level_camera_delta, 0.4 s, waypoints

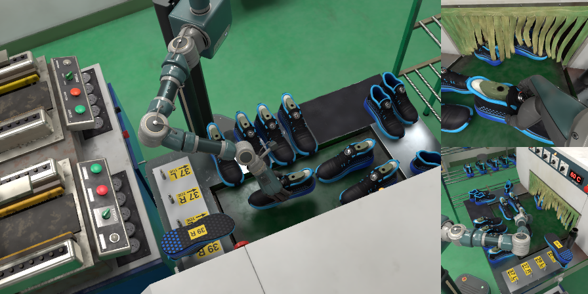R 63 1579 771, 53 82 23, 25 11 -96, 45, tips 13 15 124, 20 75 125, 3 76 126, -13 78 122, -27 85 110. Base. Camera 1711, -10 85 51, 99 11 0

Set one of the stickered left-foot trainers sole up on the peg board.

R516465485527538491485t507533492i500482496m501490497r500495499l499503499 B500500500
